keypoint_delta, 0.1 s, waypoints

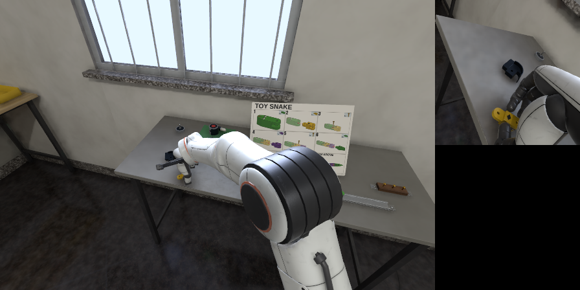R -140 670 613, 0 100 1, -36 -1 93, 12, tips 25 43 155, 25 90 157, 9 62 106, -14 57 94, -31 56 85. Base. Camera 677, 0 63 78, 100 0 0

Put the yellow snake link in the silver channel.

R500501500498499505502500494t500503500i501493500m501500500r500500500l501500499 B500501500
